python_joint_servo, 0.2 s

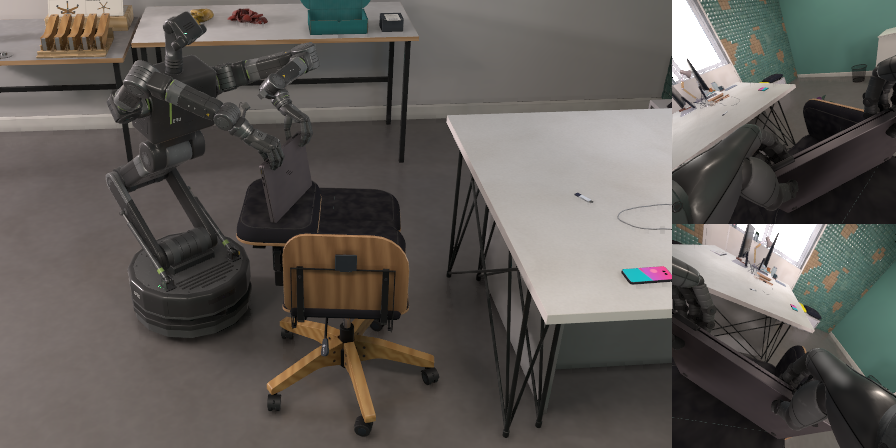R joints 139 10 -142 74 158 -22 -5, 656 -4 990, 6 23 -97, 84 51 18, 11, tips 15 31 124, 22 57 126, 5 57 125, -13 55 121, -26 53 109. L joints 123 44 -102 113 58 -73 104, 583 152 986, 29 -24 -93, -90 -41 -17, 23, tips 15 -25 124, 21 -63 125, 4 -63 125, -13 -61 122, -28 -64 110. Torso joints 184. Base. Camera 2528 -1397 2197, -63 57 -53, 66 75 1
right.servo_j([2.424, 0.179, -2.484, 1.294, 2.751, -0.391, -0.092])
right.gripper.move(0.011)
right.move_thumb(0.015, 0.031, 0.124)
right.move_index(0.022, 0.057, 0.126)
right.move_middle(0.005, 0.057, 0.125)
right.move_ring(-0.013, 0.055, 0.121)
right.move_little(-0.026, 0.053, 0.109)
left.servo_j([2.139, 0.775, -1.780, 1.967, 1.004, -1.281, 1.820])
left.gripper.move(0.023)
left.move_thumb(0.015, -0.025, 0.124)
left.move_index(0.021, -0.063, 0.125)
left.move_middle(0.004, -0.063, 0.125)
left.move_ring(-0.013, -0.061, 0.122)
left.move_little(-0.028, -0.064, 0.110)
torso.move(0.184)
base.move(0.000, 0.000, 0.000)

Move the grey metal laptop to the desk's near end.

right.servo_j([2.426, 0.181, -2.481, 1.294, 2.751, -0.396, -0.095])
right.gripper.move(0.000)
right.move_thumb(0.015, 0.071, 0.104)
right.move_index(0.019, 0.029, 0.112)
right.move_middle(0.005, 0.049, 0.121)
right.move_ring(-0.012, 0.053, 0.120)
right.move_little(-0.025, 0.051, 0.108)
left.servo_j([2.139, 0.775, -1.780, 1.968, 1.003, -1.281, 1.821])
left.gripper.move(0.021)
left.move_index(0.021, -0.059, 0.125)
left.move_middle(0.004, -0.059, 0.125)
left.move_ring(-0.013, -0.056, 0.122)
left.move_little(-0.028, -0.058, 0.110)
